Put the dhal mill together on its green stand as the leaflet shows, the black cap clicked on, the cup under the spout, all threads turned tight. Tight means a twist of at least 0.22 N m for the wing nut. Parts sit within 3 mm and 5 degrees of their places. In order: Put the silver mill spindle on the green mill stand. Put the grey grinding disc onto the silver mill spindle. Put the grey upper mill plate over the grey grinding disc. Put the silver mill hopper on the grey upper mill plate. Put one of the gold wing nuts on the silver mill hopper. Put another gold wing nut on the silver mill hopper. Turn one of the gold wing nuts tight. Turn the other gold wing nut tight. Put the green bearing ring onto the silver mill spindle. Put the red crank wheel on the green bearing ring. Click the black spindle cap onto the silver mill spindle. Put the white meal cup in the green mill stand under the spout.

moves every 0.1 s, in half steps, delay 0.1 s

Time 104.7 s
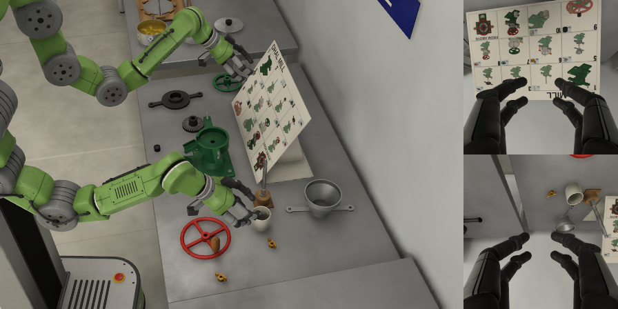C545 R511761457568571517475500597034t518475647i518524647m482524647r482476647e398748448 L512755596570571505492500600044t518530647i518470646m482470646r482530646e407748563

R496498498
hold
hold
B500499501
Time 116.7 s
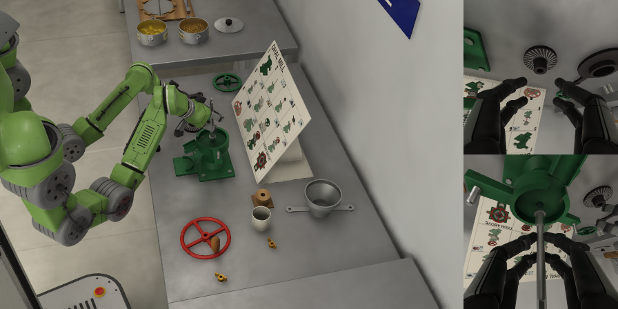C545 R487779560551571548431500573005t518489646i518510646m482505645r482495645e420770471 L462801602553577534446500584044t518530647i518470646m482470646r482530646e373784538

R498522497
R498516497
hold
hold
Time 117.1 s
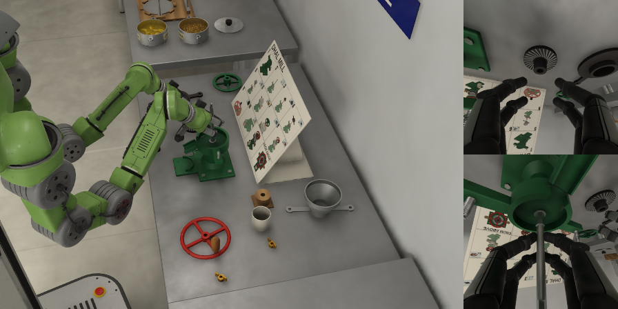C545 R487783560551571548431500573005t518489646i518510646m482505645r482495645e419772470 L462801602553577534446500584044t518530647i518470646m482470646r482530646e373784538

hold
Rt500515493i500477489m500480489r500520489
Rt500499500i500499500m500499500r500501500
Ri500501500m500501500r500499500
Rt500499500i500501500m500501500r500499500
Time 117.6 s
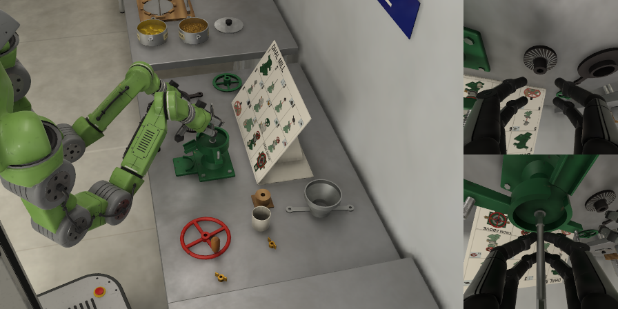C545 R487783560551571548431500573009t518487646i518512647m482507646r482493646e419772470 L462801602553577534446500584044t518530647i518470646m482470646r482530646e373784538

R500500497t500499499i500501499m500501499r500499499
Rt500498499i500502499m500502499r500498499
Rt500491500i500509500m500512500r500488500
Rt500492501i500510500m500512501r500488501
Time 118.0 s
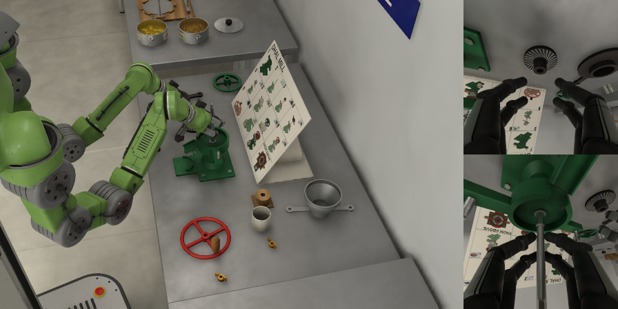C545 R487783560551571548431500573020t518481646i518517646m482513645r482487645e419772470 L462801602553577534446500584044t518530647i518470646m482470646r482530646e373784538

Rt500496500i500506500m500510501r500490501
Rt500499500i500502500m500505501r500495501
hold
hold
R491496492m500501500r500499500e499506498 L503504500
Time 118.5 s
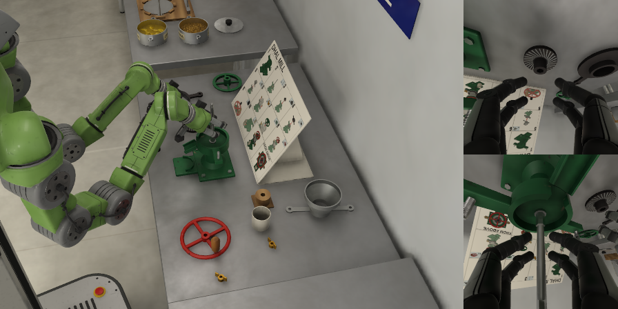C545 R487783560551571548431500573027t518479646i518521646m482520647r482480647e419772470 L462801602553577534446500584044t518530647i518470646m482470646r482530646e373784538

R485494484e495512494 L510512503e505502503
R472490474 L516522508
R464486464 L521526511500502500500
R460486455 L520534510
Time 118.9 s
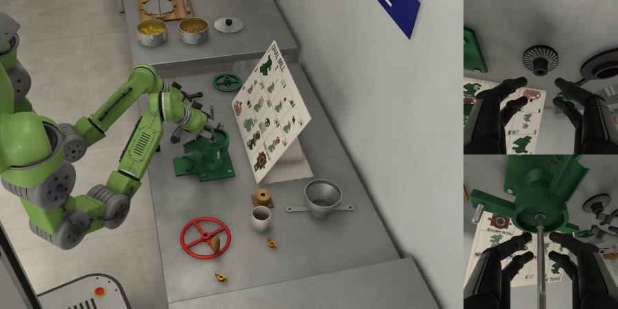C545 R482781555551571548431500573027t518479646i518521646m482521647r482479647e416774466 L465805604553578534446500584044t518530647i518470646m482470646r482530646e375784539

R465484449500504500500t500497500i500503500m500504500r500496500 L517534509500500500500
R483482440501510502500t500491500i500509500m500510500r500490500 L514534504
R501480430498516501500t500486500i500514500m500514500r500485500 L508530501
R522480421498520501500t500483500i500517500m500517500r500483500 L503524500
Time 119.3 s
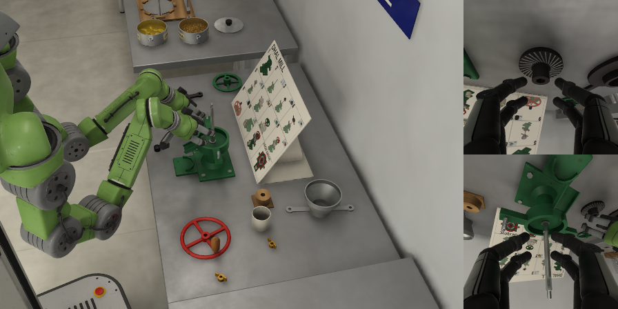C545 R479777541555571544437500578048t518468646i518531646m482531647r482468647e413776460 L468813606553578534446500584044t518530647i518470646m482470646r482530646e376785540

R535480419500524500500t500483500i500518500m500518500r500482500 L500514500t500497500i500502500m500502500r500498500
R545484421500526500500t500482500i500519500m500519500r500482500 Lt500492500i500508500m500508500r500492500
R550490428500526500500t500482500i500519500m500519500r500481500 Lt500488500i500512500m500512500r500488500
R558498434500528500500t500482500i500519500m500519500r500481500 Lt500488500i500512500m500512500r500488500
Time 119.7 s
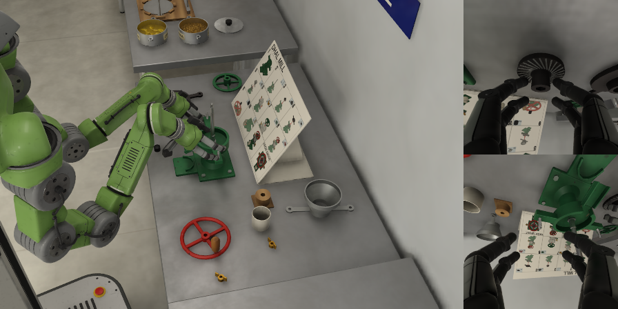C545 R489775526561571535451499587094t518445647i518554647m482554647r482446647e413776455 L468814606553578534446500584026t518520647i518478646m482478646r482521647e375785540

R565506436499528498500t500484500i500518500m500518500r500482500 Lt500497499i500504499m500504499r500496499
R573514440499530498500t500484500i500517500m500517500r500483500 Lt500489495i500516494m500515494r500485494
R581522441499532498500t500490500m500511499r500489499 Lt500478489i500531484m500528485r500472485
R586528448500532500500 Lt500471485i500540477m500534479r500465479
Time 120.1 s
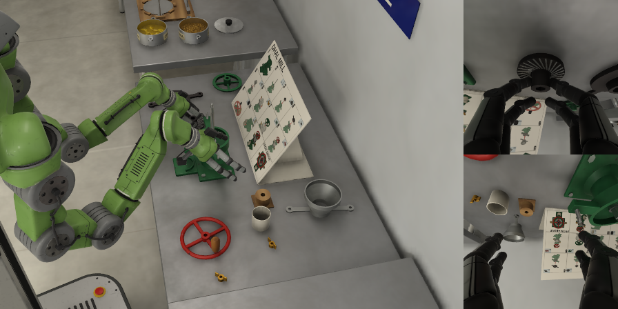C545 R503778515567571522469500595126t519427647i518574647m482573647r482427647e417776455 L468814606553578534446500584022t518518646i518481646m482494641r482506641e375785540

R588532451500530500500 Lm500523486r500477486
R588534454502530499500 Lt500470485i500540477m500524486r500476486
R582532458500528497500
R562524469500522497500
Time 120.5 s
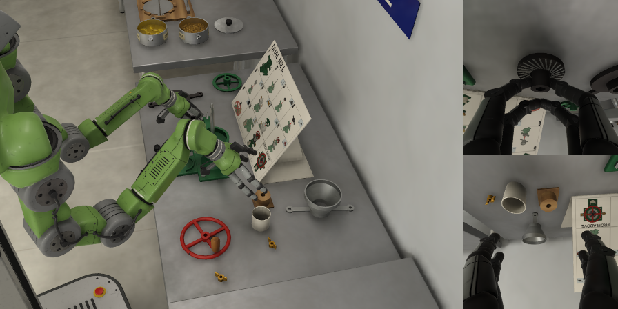C545 R521785506569571508489499599126t519426647i518574647m482574646r482426646e424775456 L468814606553578534446500584021t518518646i518481646m482495641r482505641e375785540

R540514479500514497500
R519506488
R505502496
R499498498500500500500
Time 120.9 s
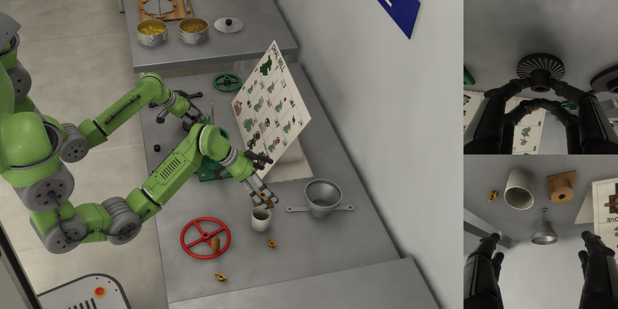C545 R527787503570571504495500600126t519426647i518574647m482574646r482426646e427775457 L468814606553578534446500584021t518517646i518481646m482495641r482505641e375785540

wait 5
L500496497
hold
hold
hold
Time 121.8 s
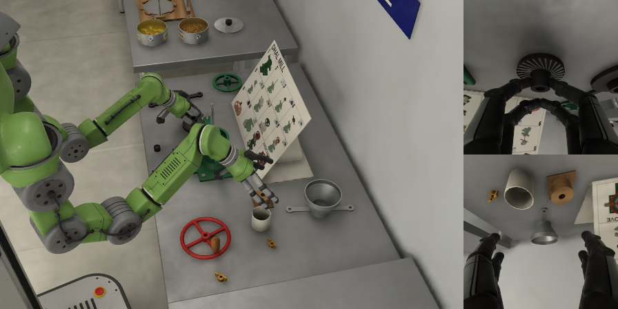C545 R526787503570571504495500600126t519426647i518574647m482574646r482426646e427774457 L468814606553578534446500584021t519517646i518481646m482495641r482505641e375785540

L499486498
L498472497
L499448496500502500500
L499428496
L502412493500504500500
